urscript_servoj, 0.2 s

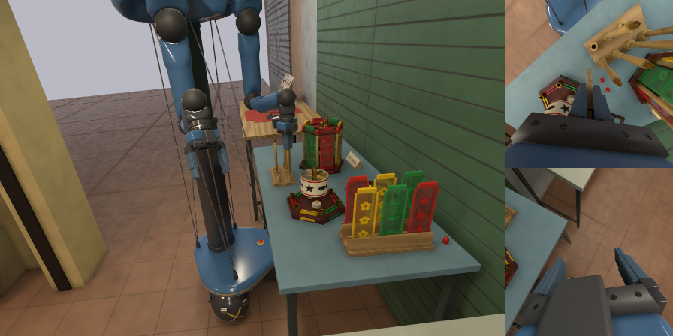R joints 31 -6 129 0 -92 -24, 424 -427 1097, 44 -27 -85, -18 -96 22, 94. L joints -23 -9 116 1 -108 20, 349 98 981, -1 0 -100, 5 100 -1, 13. Torso joints 845. Base. Camera 1017 -905 1447, -60 68 -42, 77 63 -9
servoj([0.5495, -0.0983, 2.2509, -0.0011, -1.6034, -0.4237]) # right
rq_move(0) # right
servoj([-0.4042, -0.1555, 2.0284, 0.0090, -1.8797, 0.3572]) # left
rq_move(220) # left
set_torso([0.845])
set_base([0.000, 0.000, 0.0000])

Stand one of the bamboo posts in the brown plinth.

servoj([0.5498, -0.1001, 2.2536, -0.0008, -1.6037, -0.4239]) # right
servoj([-0.3447, -0.0330, 1.9112, 0.0022, -1.8786, 0.3044]) # left
rq_move(255) # left
set_base([0.000, 0.000, 0.0001])
